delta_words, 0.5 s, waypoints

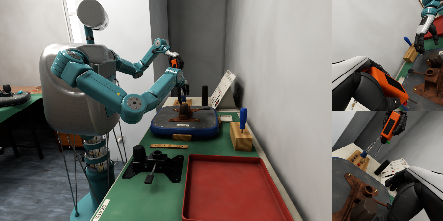R 86 280 1058, 14 94 30, 41 -33 85, 76, tips 15 1 124, 24 92 126, 6 92 125. L 64 152 1325, 18 97 -14, -76 22 61, 36, tips 15 -22 124, 21 -72 126, 4 -73 125. Base. Camera 492, -2 32 95, 100 5 0

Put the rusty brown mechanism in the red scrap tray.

R right 3 down 4 away 18 ccw 15 open 1t500499500i500501500m500501500 L left 16 up 5 away 14 tipnear 1 ccw 2 tipright 1 close 15t503470490i499522494m500508497 B500500500
